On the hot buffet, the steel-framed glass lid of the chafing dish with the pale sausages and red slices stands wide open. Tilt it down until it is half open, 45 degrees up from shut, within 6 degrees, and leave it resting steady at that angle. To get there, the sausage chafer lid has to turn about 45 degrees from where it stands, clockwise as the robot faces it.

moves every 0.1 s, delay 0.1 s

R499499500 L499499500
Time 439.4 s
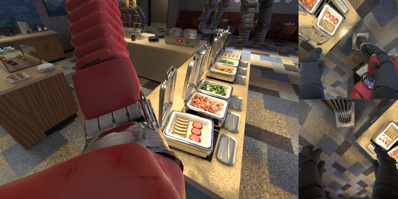C537 R588532265500600500480500598126t518426647i518574647m482574647r482426647e581488185 L544515335500600500520500402126t518574647i518426647m482426647r482574647e466481347

L499501504500499500500t500496500i500504500m500504500r500496500
L498503511501498500500t500493500i500508500m500508500r500492500
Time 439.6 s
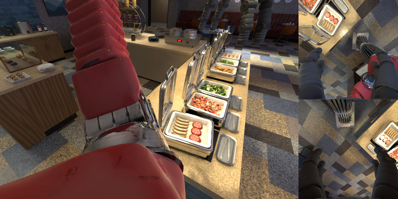C537 R588532265500600500480500598126t518426647i518574647m482574647r482426647e581488185 L544516336500600500521500402126t518573647i518427647m482427647r482573647e466481347

L496508525501496500500t500490500i500510500m500510500r500490500
L493515541502493500500t500490500i500510500m500510500r500490500
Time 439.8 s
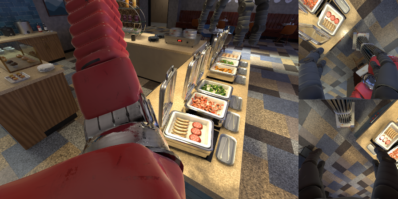C537 R588532265500600500480500598126t518426647i518574647m482574647r482426647e581488185 L543517340500600501523501403117t518567647i518434647m482434647r482566647e466483349

L492519550502491500500t500491500i500510500m500510500r500490500e490519514
L491520552503491500500t500493500i500510500m500510500r500490500e488510504
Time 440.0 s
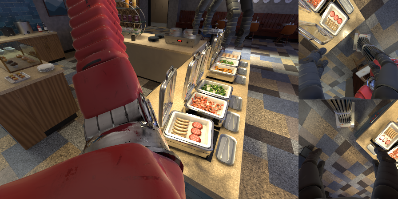C537 R588532265500600500480500598126t518426647i518574647m482574647r482426647e581488185 L542520348500600502528502404107t518562647i518438647m482438647r482562647e465485351

L491520552504490500500t500495500i500511500m500511500r500489500e490508503
L491520551504489500500t500495500i500511500m500511500r500489500e493512507
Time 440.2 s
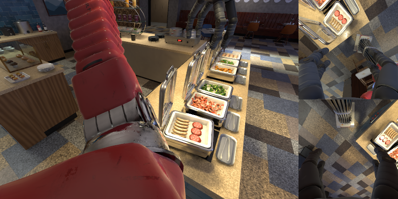C537 R588532265500600500480500598126t518426647i518574647m482574647r482426647e581488185 L540526361500600504536504407094t518556647i518446647m482446647r482554647e462489353

L492522552504489499500t500494500i500511500m500511500r500489500e495515510
L492523552504489499500t500492500i500511500m500511500r500489500
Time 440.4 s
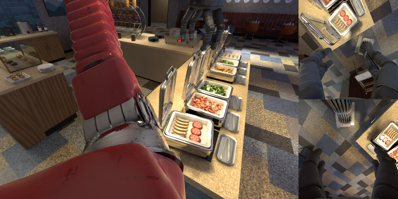C537 R588532265500600500480500598126t518426647i518574647m482574647r482426647e581488185 L539531372500600506543506410084t518553647i518453647m482453647r482547647e461492355

L492523552504488500500t500492500i500512500m500512500r500488500
L492524551504487500500t500492500i500512500m500512500r500488500
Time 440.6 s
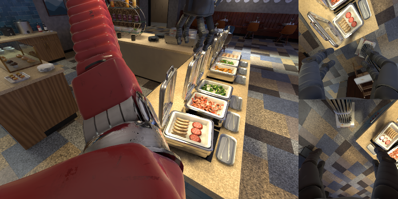C537 R588532265500600500480500598126t518426647i518574647m482574647r482426647e581488185 L537536383499600508550507414072t518548647i518460647m482460647r482540647e460495357

L492524550505486500500t500492500i500512500m500512500r500488500
L492525550506485500500t500491500i500505500m500505500r500495500
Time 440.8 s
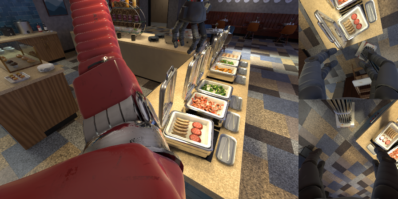C537 R588532265500600500480500598126t518426647i518574647m482574647r482426647e581488185 L536541394499599511559509420060t518543647i518467647m482467647r482533647e461498359

L492527548506484500500t500491500i500505500m500505500r500495500
L492529546506482500500t500490500
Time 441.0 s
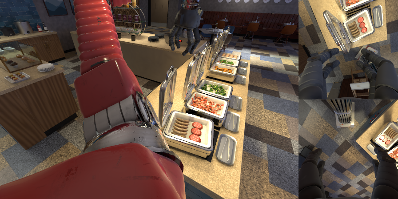C537 R588532265500600500480500598126t518426647i518574647m482574647r482426647e581488185 L534547404497599514567512427052t518537647i518469647m482469647r482531647e462500361

L493529541506481500500t500496499i500507498m500507498r500493498
L494528535506481499500t500484496i500524492m500524492r500476492
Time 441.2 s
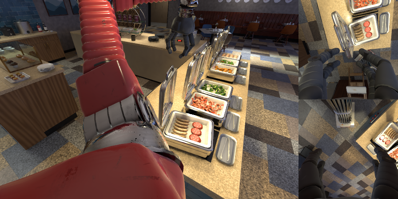C537 R588532265500600500480500598126t518426647i518574647m482574647r482426647e581488185 L533553413495598517576515437044t518532647i518472647m482472647r482528647e464502363

L495525526506482499500t500498500i500499500m500499500r500501500
L496521517505484500500t500495500i500503500m500503500r500497500
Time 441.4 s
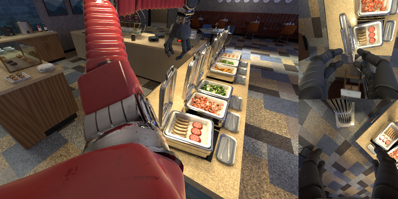C537 R588532265500600500480500598126t518426647i518574647m482574647r482426647e581488185 L532559419493598520584516448024t518524645i518484643m482484643r482516643e466504364

L497515510504488500500t500504502i500487504m500487504r500513504
L498508505503492499500
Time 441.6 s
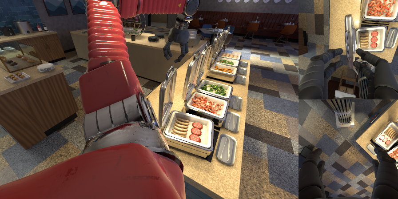C537 R588532265500600500480500598126t518426647i518574647m482574647r482426647e581488185 L531562421491597522589518457032t518526646i518478645m482478645r482522645e467504365

L499503501502496500500
L499500500501498500500
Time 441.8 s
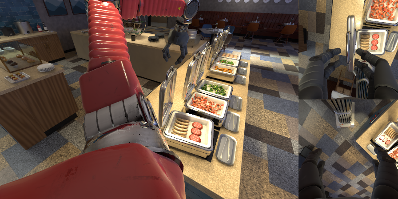C537 R588532265500600500480500598126t518426647i518574647m482574647r482426647e581488185 L531564422491597523590518460040t518528647i518472647m482472647r482528647e467504365

Li500499500m500499500r500501500
hold
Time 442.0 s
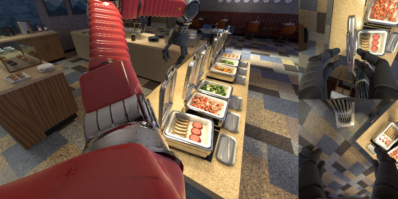C537 R588532265500600500480500598126t518426647i518574647m482574647r482426647e581488185 L531564422490597523590518461040t518528647i518472647m482472647r482528647e467504365

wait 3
L499498499
hold
L499498499
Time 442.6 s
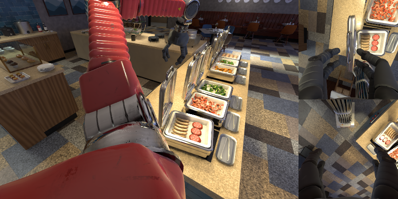C537 R588532265500600500480500598126t518426647i518574647m482574647r482426647e581488185 L531563421491597523590518461041t518528647i518471647m482471647r482529647e467504365

hold
hold
L499505502t500497500i500503500m500503500r500497500
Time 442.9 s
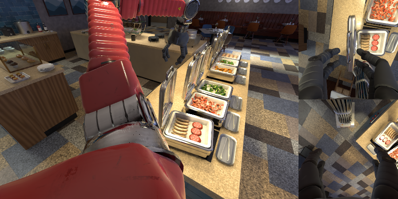C537 R588532265500600500480500598126t518426647i518574647m482574647r482426647e581488185 L531563421490597523590518461041t518528647i518471647m482471647r482529647e467504365

L498513504t500494500i500506500m500506500r500494500
L497523506
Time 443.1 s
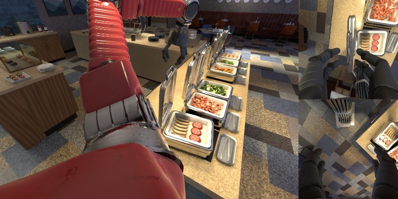C537 R588532265500600500480500598126t518426647i518574647m482574647r482426647e581488185 L531566422491597523590518461035t518525647i518474647m482474647r482526647e467505365

L496530507t500497499i500504499m500504499r500496499
L496530507t500492497i500512496m500512496r500488496
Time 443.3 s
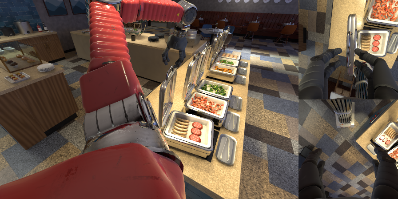C537 R588532265500600500480500598126t518426647i518574647m482574647r482426647e581488185 L530572424490597523590518461029t518522647i518477647m482477647r482523647e467507366

L497525506t500498500i500502500m500502500r500498500
L498517504t500497501i500503501m500503501r500497501
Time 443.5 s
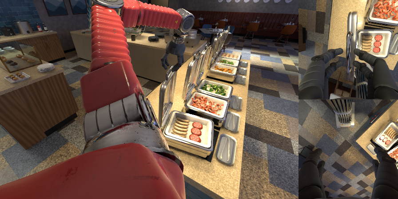C537 R588532265500600500480500598126t518426647i518574647m482574647r482426647e581488185 L530578425491597523590518461019t518518645i518483645m482483645r482517645e467510367

L498510502t500499502i500501502m500501502r500499502
Lt500496501i500504501m500504501r500496501
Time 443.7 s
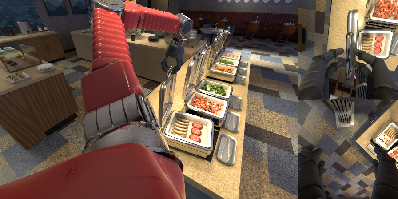C537 R588532265500600500480500598126t518426647i518574647m482574647r482426647e581488185 L529581426490597523590518461020t518518647i518482647m482482647r482518647e467511368

L499500500t500495500i500505500m500505500r500495500
Lt500494500i500506500m500506500r500494500
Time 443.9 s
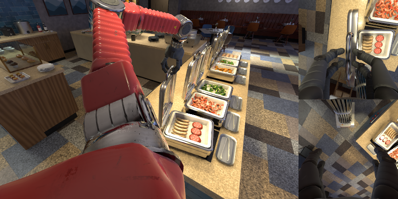C537 R588532265500600500480500598126t518426647i518574647m482574647r482426647e581488185 L529581426491597523590518461015t518515647i518484647m482484647r482516647e467511368

Lt500494500i500506500m500506500r500494500
Lt500494500i500506500m500506500r500494500
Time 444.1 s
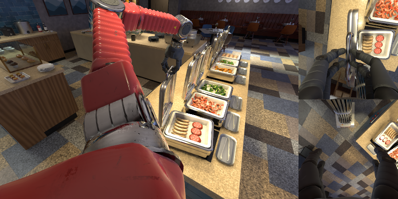C537 R588532265500600500480500598126t518426647i518574647m482574647r482426647e581488185 L529581426491597523590518461009t518512647i518487647m482487647r482513647e467511368

Lt500494500i500506500m500506500r500494500
Lt500497500i500506500m500506500r500494500
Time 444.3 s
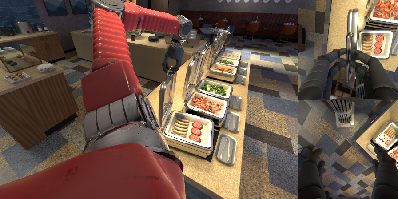C537 R588532265500600500480500598126t518426647i518574647m482574647r482426647e581488185 L529581426491597523590518461003t518509647i518490647m482491647r482509647e467511368

Lt500496498i500507497m500505498r500495498
L500499499t500490495i500515492m500513493r500487493
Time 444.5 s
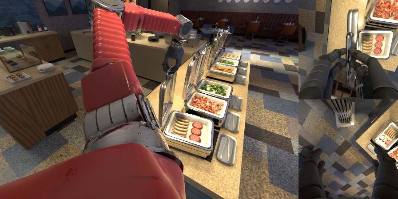C537 R588532265500600500480500598126t518426647i518574647m482574647r482426647e581488185 L529581426491597523590518461001t518508647i518491648m482493647r482507647e467511368

L505499497t500484491i500523486m500521487r500479487
L514499493t500483491i500524486m500522487r500478487
